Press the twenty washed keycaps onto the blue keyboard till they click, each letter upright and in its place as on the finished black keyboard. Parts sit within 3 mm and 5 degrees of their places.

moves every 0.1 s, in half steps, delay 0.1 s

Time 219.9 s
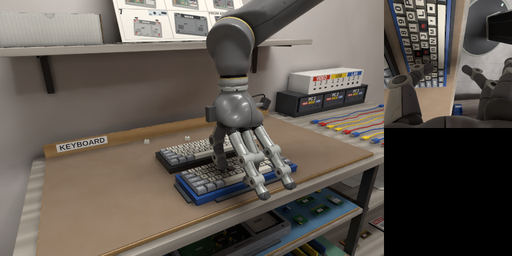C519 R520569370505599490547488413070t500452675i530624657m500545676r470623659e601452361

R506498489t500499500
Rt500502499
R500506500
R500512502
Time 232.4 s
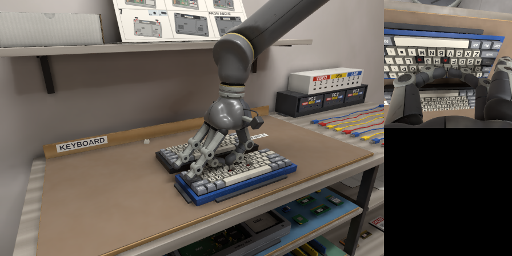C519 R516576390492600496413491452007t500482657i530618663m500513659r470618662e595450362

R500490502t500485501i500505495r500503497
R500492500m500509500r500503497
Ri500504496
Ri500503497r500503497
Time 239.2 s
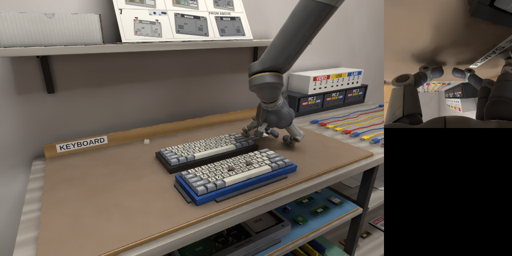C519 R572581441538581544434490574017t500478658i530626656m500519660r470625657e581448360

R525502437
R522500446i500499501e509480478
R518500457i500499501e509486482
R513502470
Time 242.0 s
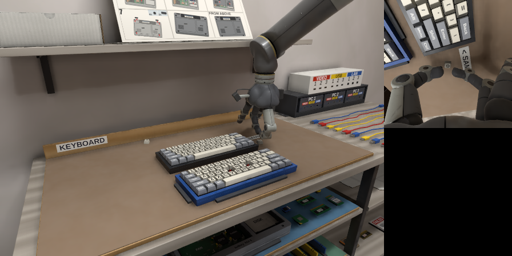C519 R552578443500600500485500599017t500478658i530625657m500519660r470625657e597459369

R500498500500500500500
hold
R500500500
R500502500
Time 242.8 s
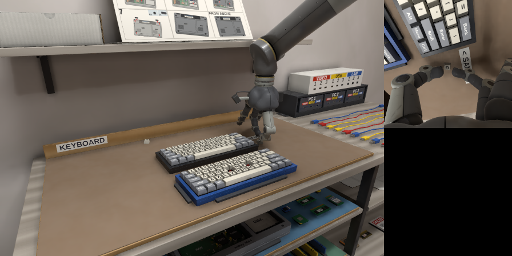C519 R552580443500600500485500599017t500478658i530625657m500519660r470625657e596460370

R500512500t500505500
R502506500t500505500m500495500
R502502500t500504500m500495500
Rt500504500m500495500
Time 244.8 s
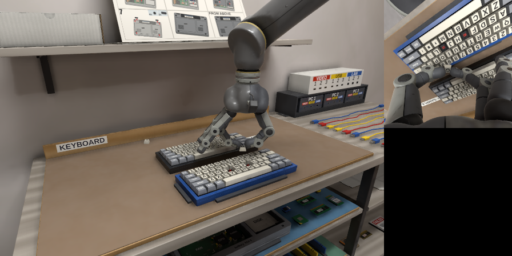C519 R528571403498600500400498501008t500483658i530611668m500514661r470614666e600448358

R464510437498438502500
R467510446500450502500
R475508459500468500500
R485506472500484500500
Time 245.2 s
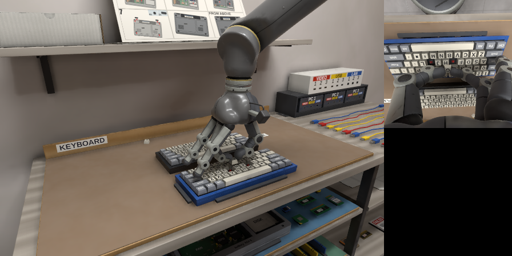C519 R520573388498600499410498456008t500483658i530611668m500514661r470614666e597448359

R494504487
hold
R498500500498500500500
Rt500502500m500495497
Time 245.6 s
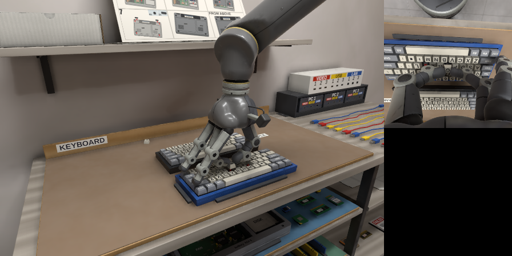C519 R519574387498600499412497453008t500483658i530611668m500514661r470614666e597448359

R500500500
hold
R500504500
R500510500e501506508
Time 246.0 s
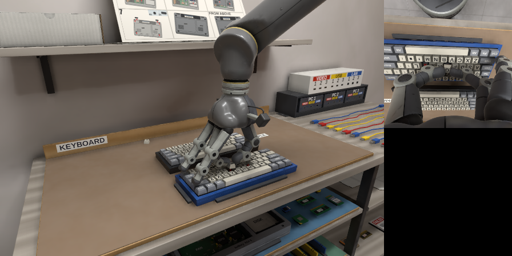C519 R519574387497600498412497453008t500482659i530611668m500513660r470614666e597449359

R500510500e501508508
R500508500e499504506
R500506500e499502504
R500504500m500497499r500502499e500502502
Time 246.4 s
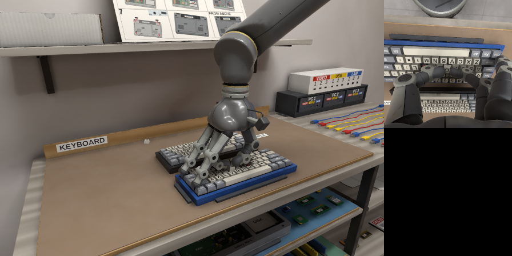C519 R519576387497600498412497453008t500482659i530611668m500513660r470614666e597450360

Rt500501500m500499500r500501500e500502500
Rt500499500m500501500
Rt500497500m500502500
Rm500503500r500499501
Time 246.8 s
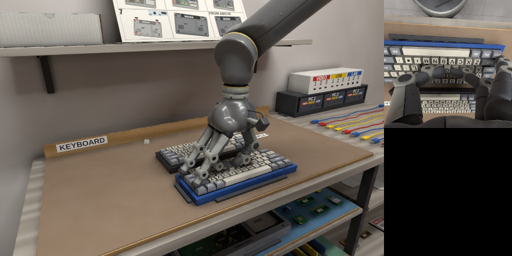C519 R519576387497600498412497453009t500481659i530611667m500514660r470615666e597450361

hold
hold
hold
Rt500497500i500501500m500504500r500501499
R500498500500500502500t500489499i500506496m500512500r500505496
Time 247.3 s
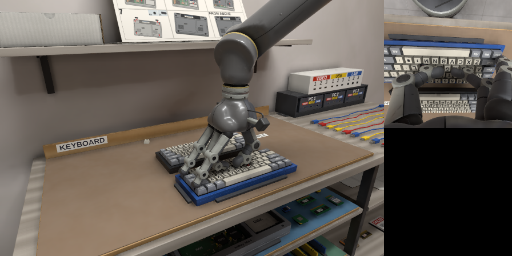C519 R519576387497600498412497453015t500479659i530612667m500517660r470614666e597450361

R500494500499500504500t500486501i500511491m500515500r500508493
R500490500497500507500t500489501i500506495m500511500r500508493
R498490500497498507500t500494500i500505496r500506495
hold
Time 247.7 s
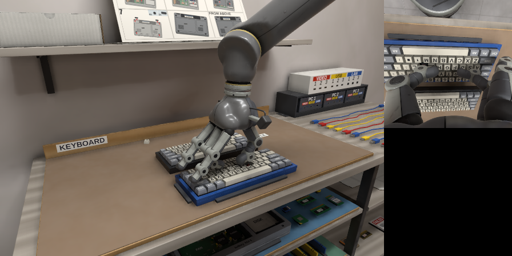C519 R519574387493600496412492453041t500467659i530618663m500531660r470623659e600450360

Rt500500499i500505496
Rt500500499i500505495
hold
R500498498t500497500i500504496m500503500r500500499
R487490492498500502500t500494507m500512513
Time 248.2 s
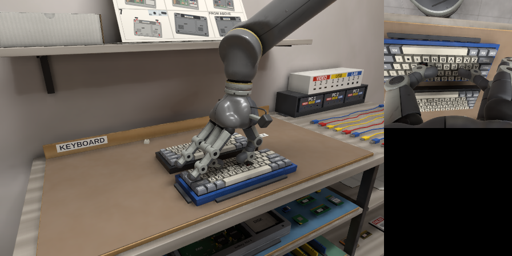C519 R519574387493600496412492452042t500466658i530620661m500531660r470624657e601450360

R473482484497500505500t500488516m500510515r500502498
R465478481497500505500t500488515
R463480482497500505500m500504505
R469486485499500504500t500494504
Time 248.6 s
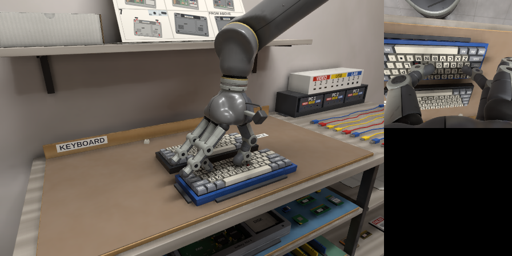C519 R514571384490599495413489453064t500455671i530621660m500543674r470622660e600450360

R478492489499500504500t500499500i500505496
R489498494t500503498
Rt500503498i500503497
R502506500
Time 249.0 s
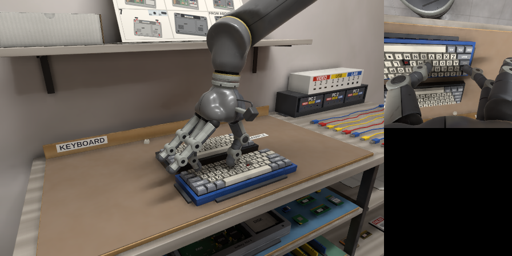C519 R508569381488599493413486453071t500452675i530625657m500546676r470623658e598450360

R502512500
R500522500e498512514
R500530500e497516519
R498536500t500499501
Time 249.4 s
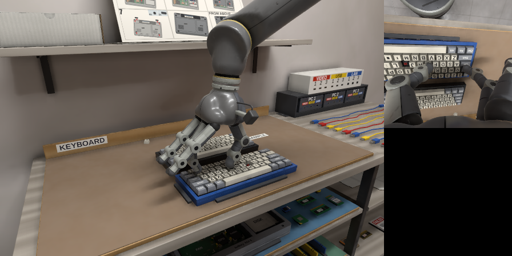C519 R509571381488599494413487453069t500453673i530625657m500546676r470623658e598451361

R498540498t500497502
R498540498t500496503
Rt500495504
Rt500495505
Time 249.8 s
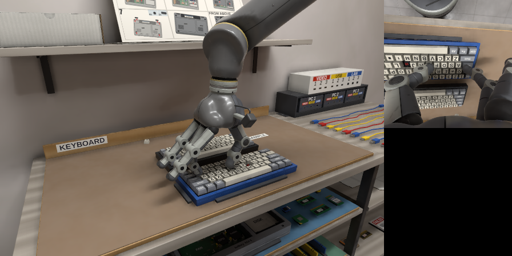C519 R509572381492600497412492453067t500455671i530625657m500546676r470623658e594450361

Rt500494505
R498530500t500494505
R498502500t500493505
R500474500t500499498m500496493r500502498
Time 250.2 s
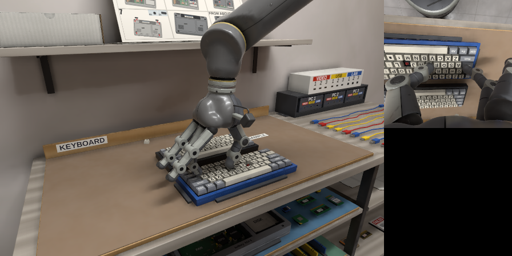C519 R509571381493600497412492453068t500454674i530625657m500546676r470623658e594449361

R502470500t500507490m500488484
R498480500497502509500t500512482m500488485
R485494508499508506500t500511486m500490491r500502498
R474498518499516508500t500508491m500490497
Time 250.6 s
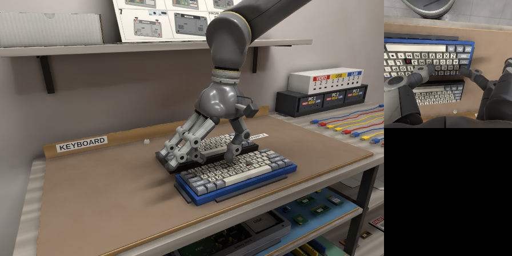C519 R508567381488599494412486454048t500462664i530625657m500533661r470623659e598449359

R458500531497536517500m500487500e503518518
R444504541492556524500t500503499m500490500
R435508549484566529500t500503501m500495500
R431508551478572530500t500505502m500498500
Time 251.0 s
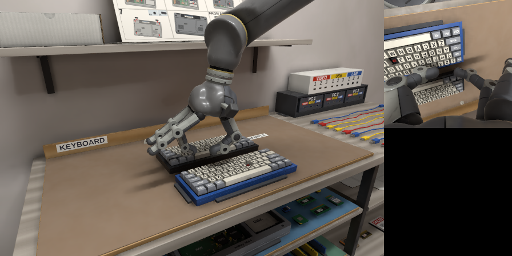C519 R497567389473596496405473486029t500468656i530625657m500520660r470622660e598454364

R433510551470572529500t500506501
R431510551464570528500t500505500
R431510553457568523500t500505500
R431512551453564522500t500505500e490570550
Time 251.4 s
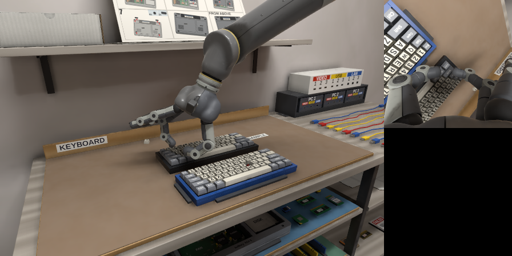C519 R481569400452587494421459545022t500474658i530625657m500519660r470622660e595464373

R431512551446560519500t500500499m500498499e488580552
R433512553442556515500t500500499i500495504m500497498r500500499e477582550
R437512548447548510500t500500499i500500501m500499500r500503497e470574541
R443512539455538507500t500502500i500497503m500498500r500501499
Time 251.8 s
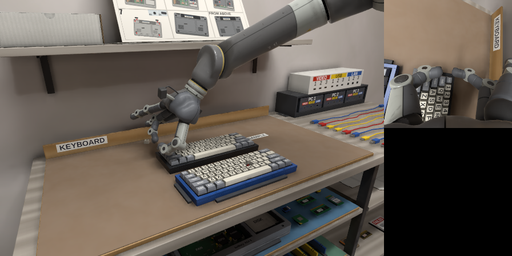C519 R468571410439578485451477584019t500476657i530624658m500518659r470621660e592477382

R458510529468524505500i500495504r500500499
R473508518484510502500t500502501i500502499m500502501r500505496
R487502508494504501500r500505496
Rr500505496
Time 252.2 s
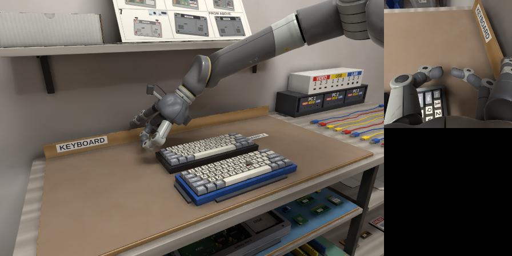C519 R458573417433571478469500595016t500478658i530622660m500518660r470619662e584488387

Rm500501500r500504496
hold
R500502500r500503497
R500508500r500503497
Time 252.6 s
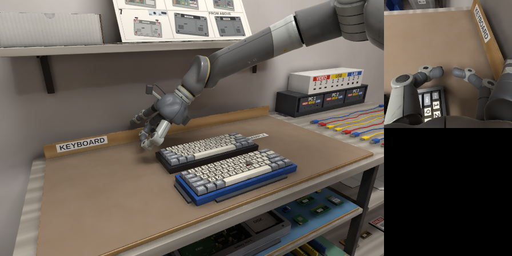C519 R458573417433571478469500595017t500478658i530624657m500519660r470621660e584488387

R500516500
R498518498
R496516499
R496512499r500500499
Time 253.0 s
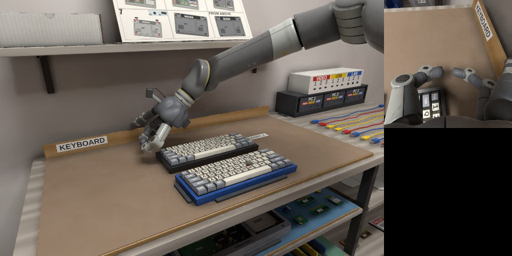C519 R457576417433571478469500595018t500478658i530624657m500519660r470621661e584490388

R497510496
R498508490
R499508480r500504496
R500506460r500505496
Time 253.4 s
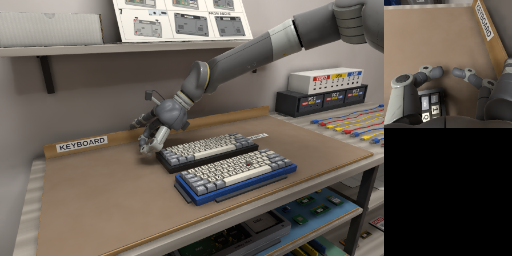C519 R457577417432571481470498595018t500478658i530624657m500519660r470621660e584489387

R499504443r500505496
R500502433r500504496
R501502429r500504495
R501500429r500500499
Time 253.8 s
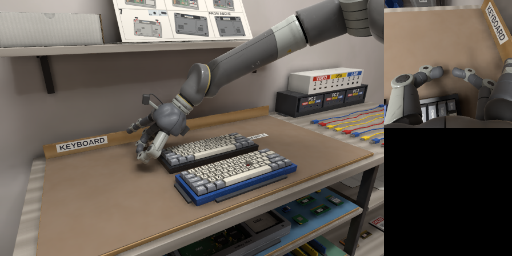C519 R457578404433571480470499595018t500478658i530624657m500519660r470628654e586484385

R501500429
R501502429r500498501
R501502429r500498501
R501502429r500499501
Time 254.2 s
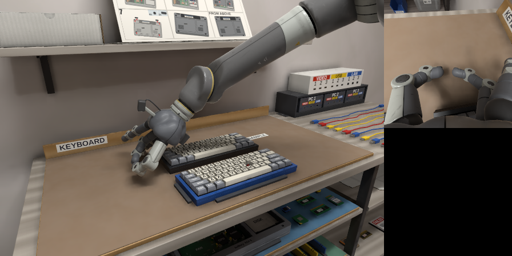C519 R457578390433571480470499595018t500478658i530624657m500519660r470626655e587479383

R501502427r500503497
R499502429r500503498
R499502431
R501500439r500499501
